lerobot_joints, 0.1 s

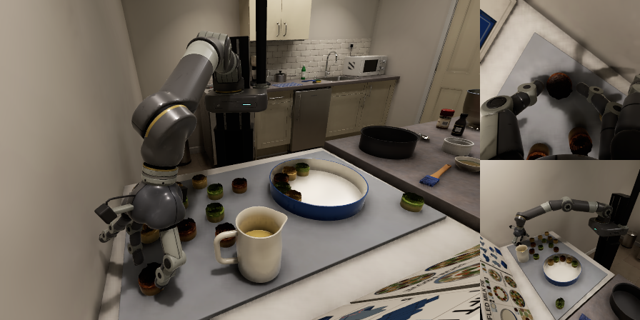R joints -3 74 -10 38 -19 63 108, 890 -61 67, 25 -20 -95, -55 -84 3, 56, tips 0 -41 175, 30 122 159, 0 39 178, -30 124 157. Torso joints 859. Base. Camera 1183 153 435, -90 -9 -43, -8 100 -4
{"j1.pos": -2.9, "j2.pos": 73.7, "j3.pos": -10.3, "j4.pos": 38.1, "j5.pos": -19.2, "j6.pos": 63.5, "j7.pos": 108.0, "grip.pos": 37, "thumb_x.pos": 0.0, "thumb_y.pos": -40.7, "thumb_z.pos": 175.5, "index_x.pos": 30.3, "index_y.pos": 122.5, "index_z.pos": 159.0, "middle_x.pos": 0.0, "middle_y.pos": 38.7, "middle_z.pos": 178.0, "ring_x.pos": -30.3, "ring_y.pos": 124.3, "ring_z.pos": 157.1, "t1.pos": 859.0, "forward.pos": 0.0, "left.pos": 0.0, "turn_left.pos": 0.0}

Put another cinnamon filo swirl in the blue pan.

{"j1.pos": -2.9, "j2.pos": 74.5, "j3.pos": -10.3, "j4.pos": 38.6, "j5.pos": -18.8, "j6.pos": 62.0, "j7.pos": 108.6, "grip.pos": 31, "thumb_x.pos": 0.0, "thumb_y.pos": -36.8, "thumb_z.pos": 175.5, "index_x.pos": 30.3, "index_y.pos": 124.5, "index_z.pos": 157.0, "middle_x.pos": 0.0, "middle_y.pos": 33.8, "middle_z.pos": 178.0, "ring_x.pos": -30.3, "ring_y.pos": 124.2, "ring_z.pos": 157.2, "t1.pos": 859.0, "forward.pos": 0.1, "left.pos": 0.0, "turn_left.pos": 0.0}
